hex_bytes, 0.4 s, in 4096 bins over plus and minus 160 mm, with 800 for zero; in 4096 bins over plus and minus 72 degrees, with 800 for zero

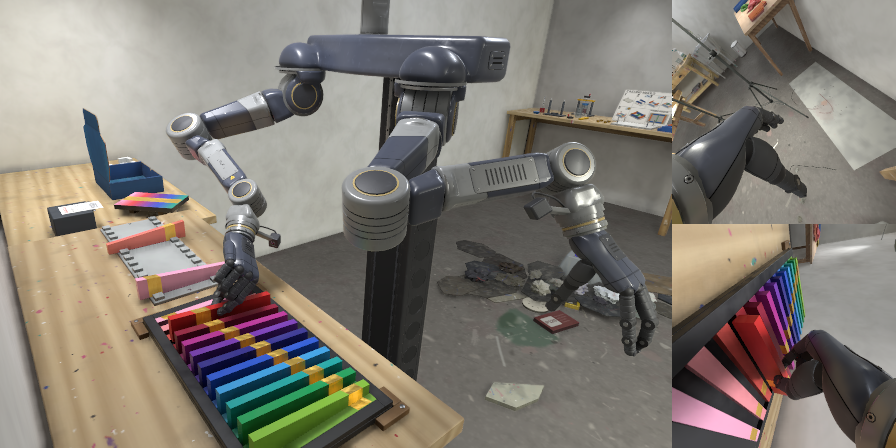R -206 460 688, -52 71 -48, 64 -5 -77, 2, tips 15 35 124, 16 59 125, 6 44 62, -10 43 56, -22 42 51. L 392 372 535, -6 100 1, -60 -4 80, 96, tips 15 12 123, 21 -106 124, 4 -106 125, -13 -107 122, -28 -104 102. Base. Camera 1371, 1 38 92, 100 -3 0

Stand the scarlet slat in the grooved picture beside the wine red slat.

8507FC852800800800FFF800800800800800800800800800800800800800800800800800800800800800000800800800800800800800800800800800800800800800800800800
